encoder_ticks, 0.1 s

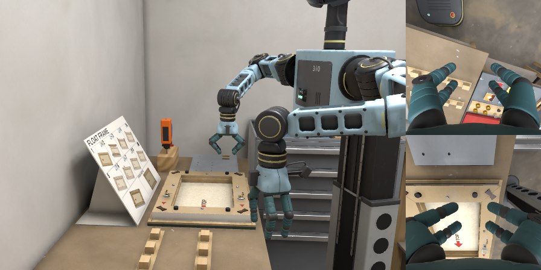R joints 64 97 -92 141 -111 71 65, 279 -320 106, 0 -1 -100, -96 29 0, 43, tips 19 -30 114, 19 29 114, -19 28 113, -19 -28 113. L joints 64 80 -77 119 -99 81 129, 391 336 137, 0 0 -100, 0 100 0, 59, tips 18 38 131, 19 -38 131, -19 -38 131, -19 38 131. Torso joints 806. Base. Camera 716 1031 503, -24 -95 -22, -97 24 1
2781,3151,1002,3656,790,2855,2784,43,19,-30,114,19,29,114,-19,28,113,-19,-28,113,2778,2964,1175,3400,917,2974,3511,59,18,38,131,19,-38,131,-19,-38,131,-19,38,131,806,0,0,2048

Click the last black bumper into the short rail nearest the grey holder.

2918,3229,1015,3674,928,2950,2693,44,19,-30,113,19,30,115,-19,30,114,-19,-30,114,2775,2963,1178,3400,915,2974,3511,60,18,38,131,19,-38,131,-19,-38,131,-19,38,131,806,0,0,2048
